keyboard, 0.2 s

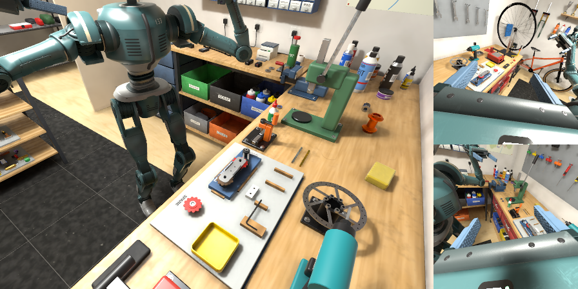R -364 82 609, 85 28 44, 52 -41 -75, 110. L 11 94 958, -15 13 -98, -99 -2 14, 110. Base. Camera 557, 2 64 77, 100 -3 0

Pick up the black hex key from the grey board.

B 3 -3 0.3
